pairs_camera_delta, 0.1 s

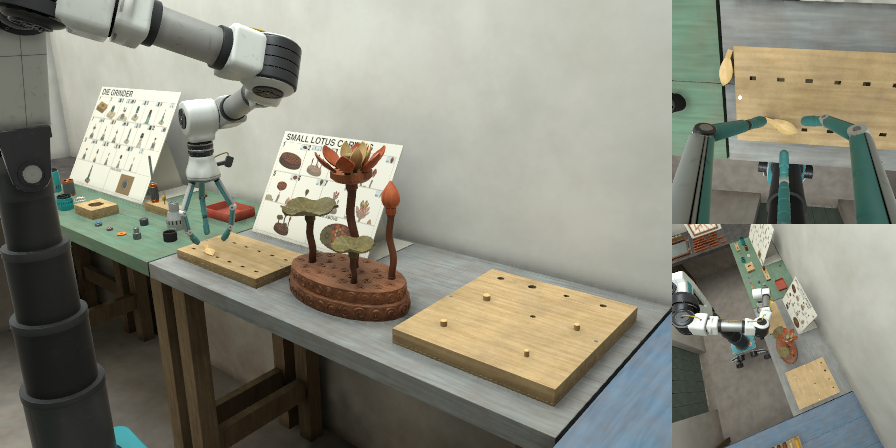R -311 28 1490, 2 94 34, 34 31 -89, 60, tips 0 -37 200, 31 18 200, -31 18 200. Base. Camera 543, -4 -95 -31

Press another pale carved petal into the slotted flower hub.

position x=+0 y=+2 z=+0 rotation rx=+0.0 ry=-0.8 rz=-0.6 grip=+1 thumb thumb_x=+0 thumb_y=+0 thumb_z=+0 index index_x=+0 index_y=+0 index_z=+0 middle middle_x=+0 middle_y=+0 middle_z=+0 | base forward=+0 left=+0 turn_left=+0.0
